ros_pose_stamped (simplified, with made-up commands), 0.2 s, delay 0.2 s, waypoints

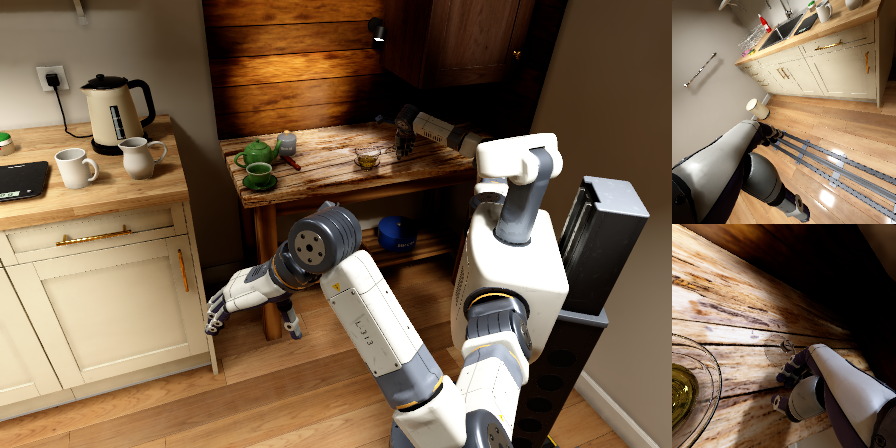R 362 -801 37, 0 0 -100, 6 -100 0, 18, tips 15 30 125, 21 63 125, 4 63 125, -13 63 122, -27 66 110. L 464 418 308, 0 0 -100, -100 0 0, 96, tips 15 12 123, 21 -106 124, 4 -106 125, -13 -107 122, -28 -104 102. Base. Camera 257 874 838, 17 -81 -57, -97 -23 4
right_pose: {position: {x: 0.3619, y: -0.8007, z: 0.0367}, orientation: {x: -1.000, y: -0.029, z: 0.001, w: 0.000}}
right_gripper: {position: 0.0176}
right_thumb: {thumb_x: 0.0152, thumb_y: 0.0304, thumb_z: 0.1247}
right_index: {index_x: 0.0212, index_y: 0.0632, index_z: 0.1254}
right_middle: {middle_x: 0.0040, middle_y: 0.0628, middle_z: 0.1252}
right_ring: {ring_x: -0.0127, ring_y: 0.0635, ring_z: 0.1217}
right_little: {little_x: -0.0274, little_y: 0.0659, little_z: 0.1095}
left_pose: {position: {x: 0.4645, y: 0.4180, z: 0.3076}, orientation: {x: 0.707, y: -0.707, z: 0.000, w: 0.000}}
left_gripper: {position: 0.0960}
left_thumb: {thumb_x: 0.0150, thumb_y: 0.0120, thumb_z: 0.1231}
left_index: {index_x: 0.0211, index_y: -0.1057, index_z: 0.1242}
left_middle: {middle_x: 0.0040, middle_y: -0.1062, middle_z: 0.1253}
left_ring: {ring_x: -0.0125, ring_y: -0.1069, ring_z: 0.1215}
left_little: {little_x: -0.0281, little_y: -0.1044, little_z: 0.1022}
base: {forward: 0.0000, left: 0.0000, turn_left: 0.000}

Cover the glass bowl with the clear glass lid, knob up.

right_pose: {position: {x: 0.3672, y: -0.8255, z: 0.0643}, orientation: {x: -0.999, y: -0.033, z: 0.001, w: 0.000}}
right_gripper: {position: 0.0452}
right_thumb: {thumb_x: 0.0152, thumb_y: 0.0165, thumb_z: 0.1246}
right_index: {index_x: 0.0212, index_y: 0.0766, index_z: 0.1251}
right_middle: {middle_x: 0.0041, middle_y: 0.0770, middle_z: 0.1252}
right_ring: {ring_x: -0.0127, ring_y: 0.0776, ring_z: 0.1217}
right_little: {little_x: -0.0274, little_y: 0.0799, little_z: 0.1095}
base: {forward: -0.0002, left: -0.0001, turn_left: 0.000}
